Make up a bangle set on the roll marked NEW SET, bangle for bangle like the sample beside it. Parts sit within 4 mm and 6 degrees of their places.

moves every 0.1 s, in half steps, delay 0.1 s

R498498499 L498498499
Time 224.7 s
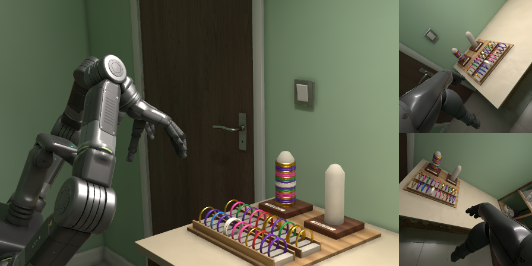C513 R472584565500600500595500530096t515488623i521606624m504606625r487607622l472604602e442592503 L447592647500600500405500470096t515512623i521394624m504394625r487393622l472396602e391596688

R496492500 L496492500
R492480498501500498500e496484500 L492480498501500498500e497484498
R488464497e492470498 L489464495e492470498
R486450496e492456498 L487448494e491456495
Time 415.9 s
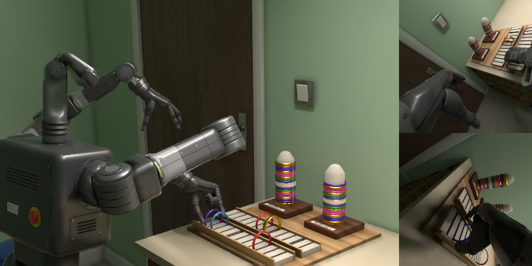C513 R505660658532584455581500558042t514508624i515586626m507544571r490540563l479539557e513585607 L464600718500600500401500489096t515512623i521394624m504394625r487393622l472396602e372590712

R501490498m500500497l501501498
R501470498m500500497r500500497l500500498
R502444496506500502500m500500497r500501497l500500498
R501422494515502506500
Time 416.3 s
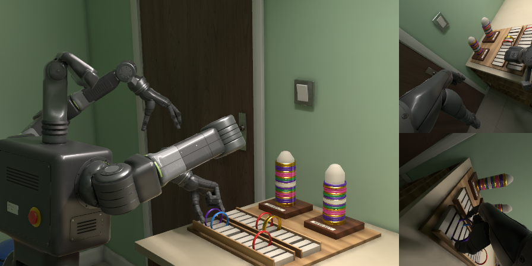C513 R505658658531584455581501558041t515509625i515586626m507544568r490540560l479540555e513584606 L464600718500600500401500489096t515512623i521394624m504394625r487393622l472396602e372590712

R512408492524506510500m500500497r500501498l500501498
R533398490531508514500
R558406488532510516500
R580420487534510517500t500512499m500501498r500501499l500501499
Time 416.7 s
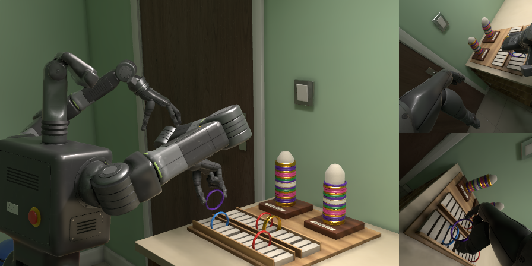C513 R507641657525591467583497556041t516509625i515586626m507544564r490541557l478541552e517575595 L463600718501600500401501489096t515512623i521394624m504394625r487393622l472396602e372590712

R593436486534508517500
R601450487535508515500
R606458487535508515500t500511499i500488499r499501499
R609462486535508515500
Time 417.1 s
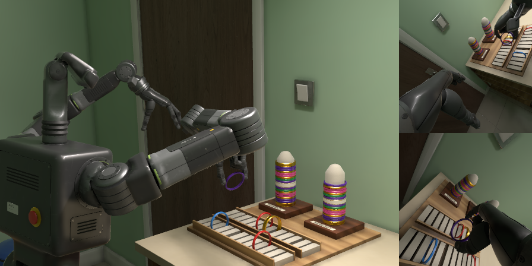C513 R525628656512599489587495549041t515509624i515586626m507545563r490542557l478542551e525575574 L464600718500600500401500489096t515512623i521394624m504394625r487393622l472396602e372590712

R609464486535510515500
R607466485535510515500
R606466487535508515500e506522446
R607466485535508515500
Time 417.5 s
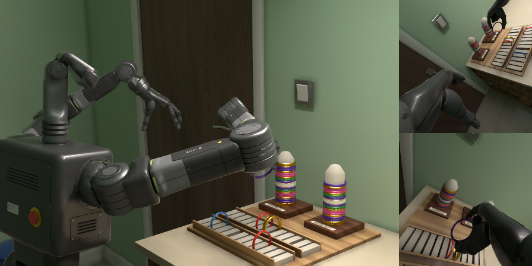C513 R547620655500599513590495542042t515508624i515586625m507545562r490542556l478542551e529581559 L464600718500600500401500489096t515512623i521394624m504394625r487393622l472396602e372590712

R609468486535510515500
R609476486535510515500
R610480489537508516500
R608488488535508515500
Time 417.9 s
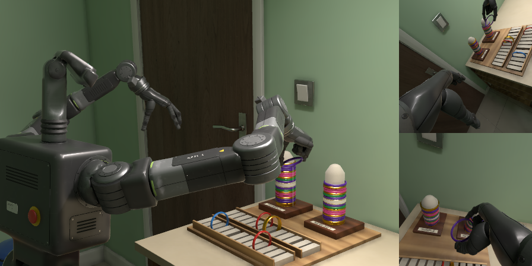C513 R569614653490593536593496536042t515508624i515586625m507545562r490542556l478542551e529585552 L464600717500600500401500489096t515512623i521394624m504394625r487393622l472396602e372589712

R603496488533510514500
R589500491529508513500
R572504494525506509500
R552506496519506506500
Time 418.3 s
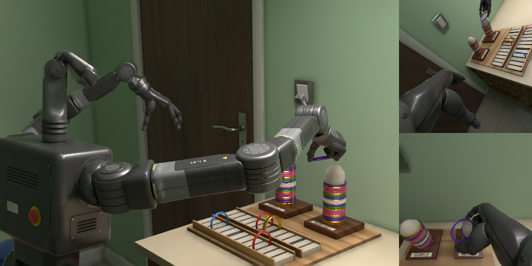C513 R590613652483581557595499530042t515508624i515586625m507545562r490542556l478542551e530591553 L464600717500600500401500489096t515512623i521394624m504394625r487393622l472396602e372589712

R531506498511504505500
R512500498506502502500
R500498500
hold
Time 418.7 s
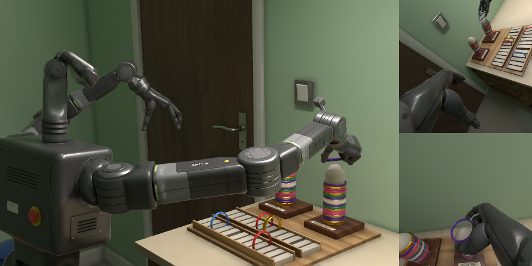C513 R598614652481574564596501528042t515508624i515586625m507545562r490542556l478542551e531594557 L464600717500600500401500489096t515512623i521394624m504394625r487393622l472396602e372589712

hold
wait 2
R495496502
R495494502
hold
